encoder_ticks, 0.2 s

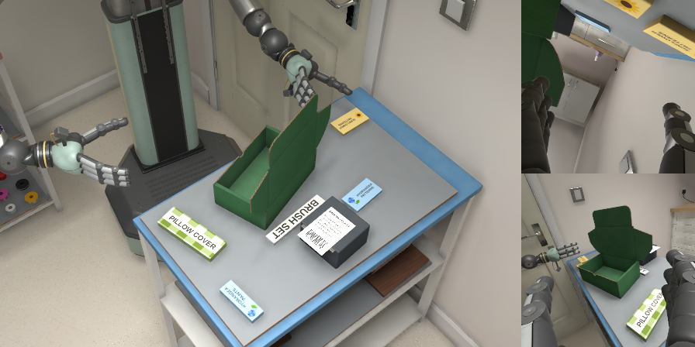R joints -1 58 -8 92 -50 49 123, 493 -272 1029, 33 94 -7, 93 -34 -12, 126, tips 0 -75 145, 23 74 147, 0 74 147, -23 74 147. L joints -37 -2 4 111 3 12 -68, 454 291 902, 99 15 -7, -16 92 -35, 126, tips 0 76 145, 23 -74 147, 0 -74 147, -23 -74 147. Torso joints 826. Base. Camera 1485 -443 2137, -56 29 -78, 46 89 0
2033,2708,1959,3092,1484,2603,3452,126,0,-75,145,23,74,147,0,74,147,-23,74,147,1630,2020,2098,3313,2087,2179,1275,126,0,76,145,23,-74,147,0,-74,147,-23,-74,147,826,0,0,2048

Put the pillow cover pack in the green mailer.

2034,2708,1959,3092,1483,2603,3452,126,0,-75,145,23,74,147,0,74,147,-23,74,147,1630,2020,2098,3313,2088,2179,1274,126,0,76,145,23,-74,147,0,-74,147,-23,-74,147,826,0,0,2048
